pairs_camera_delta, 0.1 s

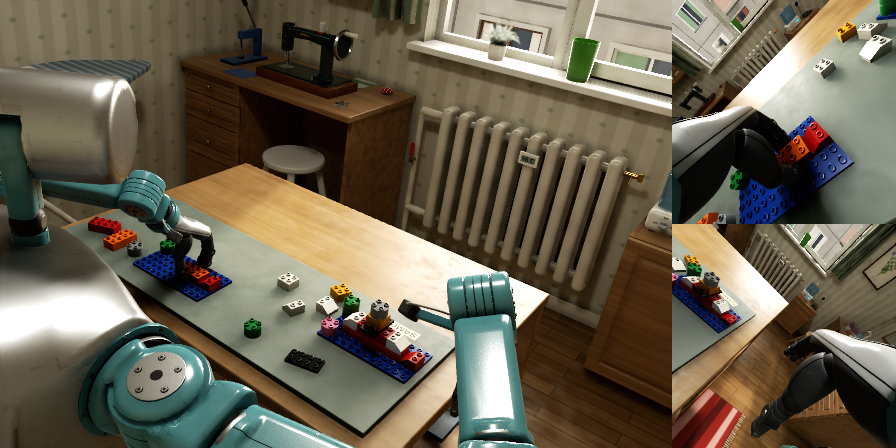R 193 221 882, -9 88 47, 61 -32 73, 96, tips 15 -12 123, 21 106 124, 4 106 125. L -287 92 1297, -9 88 46, -59 33 -74, 29, tips 15 -24 124, 22 -67 125, 4 -68 124. Camera 750, 9 -88 -47

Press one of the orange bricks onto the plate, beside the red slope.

R: position x=+0 y=+0 z=+0 | L: position x=+0 y=-2 z=-1 rotation rx=+0.1 ry=+0.0 rz=+0.1 grip=+4 thumb thumb_x=+0 thumb_y=+2 thumb_z=+0 index index_x=+0 index_y=-3 index_z=+0 middle middle_x=+0 middle_y=-3 middle_z=+0
